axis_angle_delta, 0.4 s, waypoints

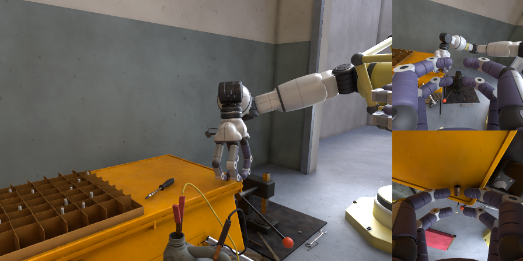R 821 -332 298, 5 17 -99, -87 -48 -12, 33, tips 29 -30 210, 29 29 211, -29 27 210, -29 -27 211. L 667 67 621, 5 -100 -7, -98 -6 18, 25, tips 29 25 211, 29 -26 211, -29 -26 211, -29 26 211. Camera 1464 440 675, -51 -84 -18, -85 52 1

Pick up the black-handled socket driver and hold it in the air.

right position: 0.0 0.0 0.3; gripper: 3.2; thumb: 0.0 0.2 0.1; index: 0.0 0.0 0.0; middle: 0.0 0.1 0.0; ring: 0.0 -0.1 0.0
left gripper: 2.5; thumb: 0.0 0.0 0.0; index: 0.0 0.1 0.0; middle: 0.0 0.1 0.0; ring: 0.0 -0.1 0.0
